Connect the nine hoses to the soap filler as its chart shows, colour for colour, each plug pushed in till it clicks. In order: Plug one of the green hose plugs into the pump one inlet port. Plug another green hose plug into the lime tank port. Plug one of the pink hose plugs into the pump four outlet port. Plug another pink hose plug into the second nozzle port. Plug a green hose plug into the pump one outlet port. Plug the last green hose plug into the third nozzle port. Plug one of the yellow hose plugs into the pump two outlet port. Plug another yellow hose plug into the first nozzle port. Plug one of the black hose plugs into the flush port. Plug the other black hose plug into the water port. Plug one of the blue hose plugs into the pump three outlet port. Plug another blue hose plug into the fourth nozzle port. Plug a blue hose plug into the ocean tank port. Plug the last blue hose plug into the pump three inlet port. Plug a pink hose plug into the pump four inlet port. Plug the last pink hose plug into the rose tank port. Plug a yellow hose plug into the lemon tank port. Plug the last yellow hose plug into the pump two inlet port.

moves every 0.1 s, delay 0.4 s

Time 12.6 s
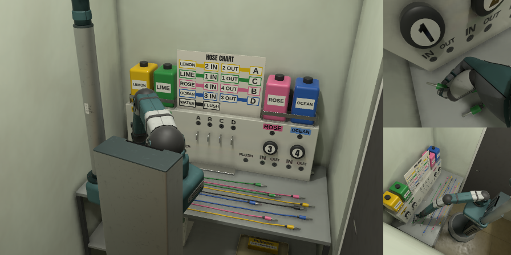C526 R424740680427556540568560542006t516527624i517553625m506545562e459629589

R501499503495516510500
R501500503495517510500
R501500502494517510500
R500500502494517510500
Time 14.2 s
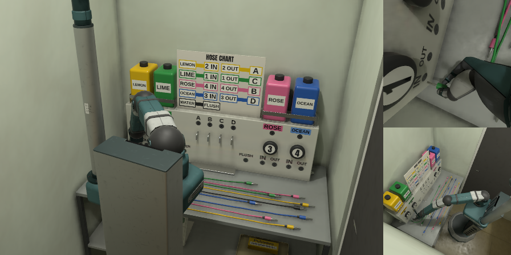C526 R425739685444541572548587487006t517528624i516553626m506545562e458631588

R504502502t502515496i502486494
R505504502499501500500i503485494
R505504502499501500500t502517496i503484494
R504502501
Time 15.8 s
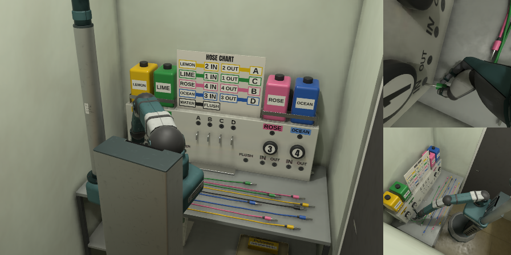C526 R427740686445542572548587486005t516529625i521553626m506545562e459633589

R500498500489504499500t506517494
R500499501493503499500
R500499503
R500500503
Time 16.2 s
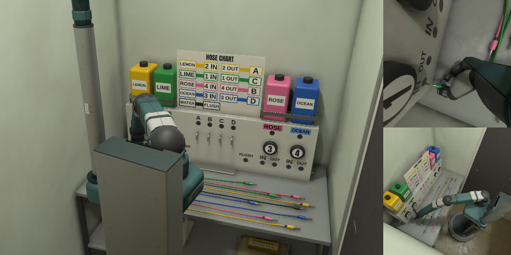C526 R427740686448548571547585477005t517528625i521553626m506545562e459634589

R501500503
R501500503
R501499504
R501497506t504520494i499478490
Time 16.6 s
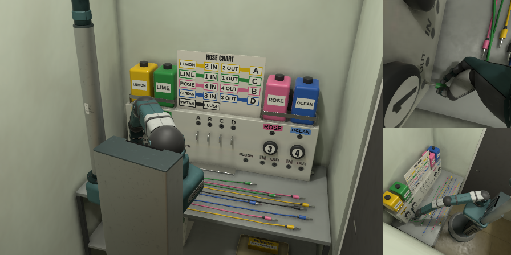C526 R428740686451554568547582469006t519528624i521553626m506545562e459638588

R501496507t505523492i500475488
Rt506526491i502472486
R501498505t507530488i505471484
Rt508533486i507469483
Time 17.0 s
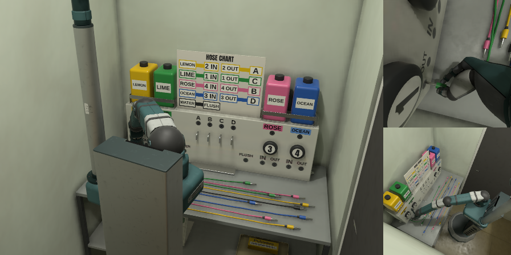C526 R428740687451555568548582469005t519529624i521553626m506545562e459639588

Rt507535485i507468482
R502500504
Rt507534485
R501500502
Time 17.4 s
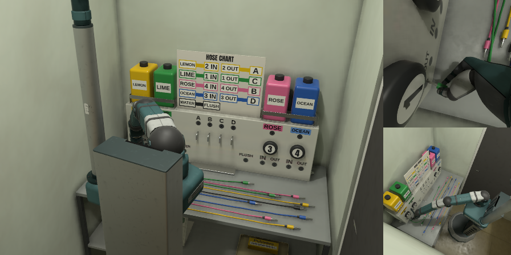C526 R427739688450555568548582469005t518529624i516552626m506545562e459639588

R499500500
R498500498
R498500497500500500500
R498500495t502532487i507469483
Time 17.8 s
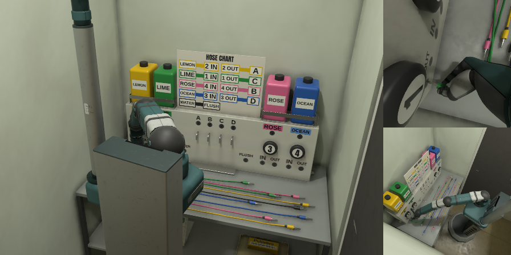C526 R428739688450554568548582469004t517530624i516553626m506545562e459639588

R499500495t498523492i505475488
R499500496t494514496i503482492m500501499
Rt493512497i503483493
Rt493513497
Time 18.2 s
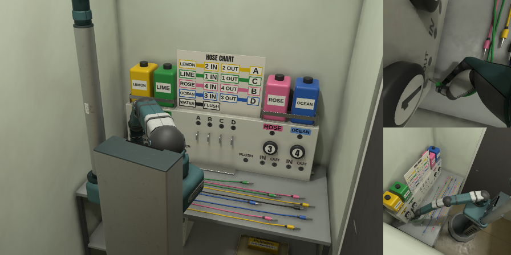C526 R427739687450554568547582469003t525531623i516553626m506545562e459637588

Rt496514496i500482492m500500501
hold
Rt502516495
hold
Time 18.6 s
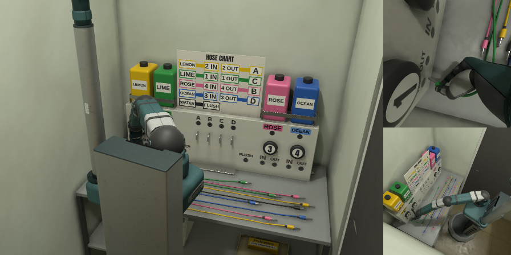C526 R427739685450554568547582469005t521529624i520553626m506546562e458636588

hold
hold
Rt504517495
hold
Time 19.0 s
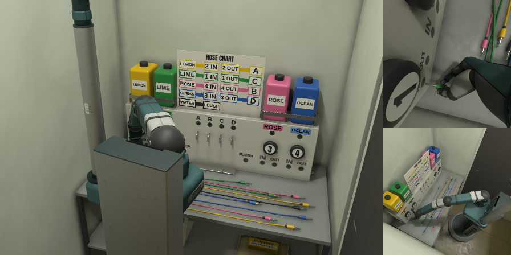C526 R427739685450554568547582469006t517528625i521552626m506546563e458636588

R501502500500499500500
R501504500499499499500
R501504501
R501502503
R501500504
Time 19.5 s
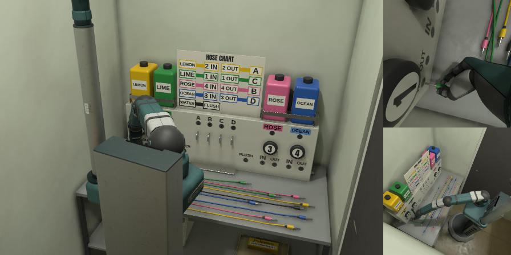C526 R427739685450554568547582469006t518528625i521552626m506546563e458636588

R501500504
R501500503t504517495
R502499504
R502498505t505519494i499482492
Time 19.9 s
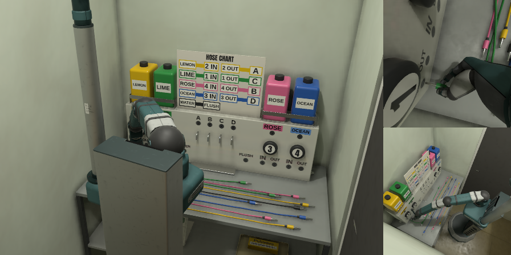C526 R427741686450555567548582469006t519528625i521552626m506546563e459639588

R502499504t506523492i500478489
R501499502t506526490i501475487
Rt507529488i504473486
Rt507533486i505471484
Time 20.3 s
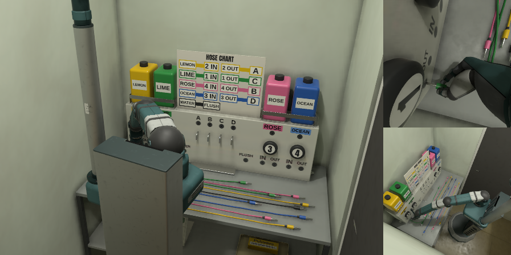C526 R427740688450555567549582469006t518528625i521552626m506546563e459641588

Rt507535485i506469482
R500501500499501500500
R501500499
R502498499
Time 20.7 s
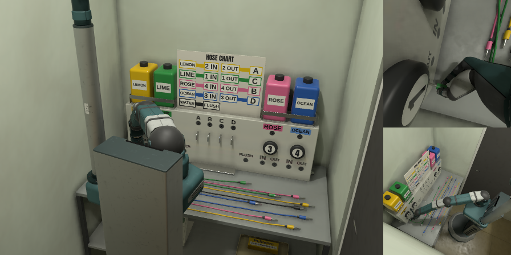C526 R428740689450555567549582469006t518528624i517552625m506546563e459642588

R502498500
R502499501
R502500503
R502499504
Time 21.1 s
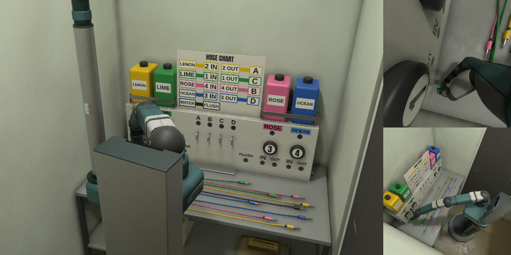C526 R428740689450555567548582469005t517529624i517552625m506546563e459641588

R501500504
R501500502
hold
hold
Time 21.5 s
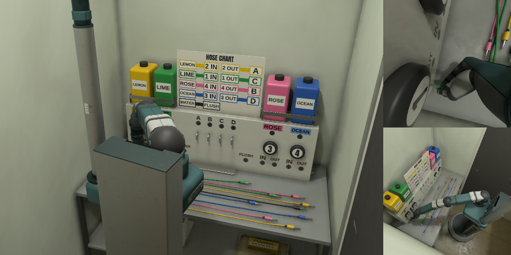C526 R428739689451555567549582468005t518529624i517552625m506546563e460642588

hold
hold
R501499500500501500500
R502497499
